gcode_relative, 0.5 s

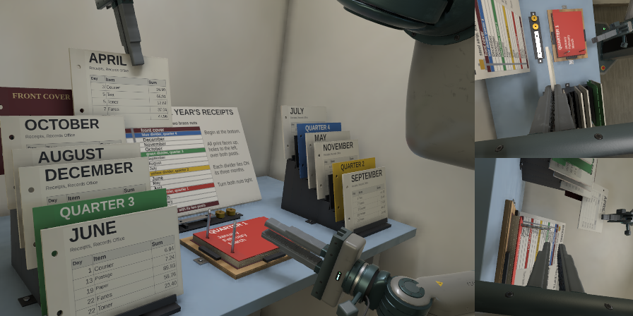R 375 90 89, 90 37 20, -21 -2 98, 14. L 641 274 382, -21 -20 -96, -96 -14 24, 4. Base. Camera -177 580 383, 80 -57 -21, -56 -82 10

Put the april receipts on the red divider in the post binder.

T1 G91 G1 X-8.6 Y2.7 Z55.2 A2.4 B-16.1 C-0.2 S13.8
T2 G91 G1 X-13.3 Y-102.6 Z-20.0 A-0.8 B6.7 C-0.1 S0.0
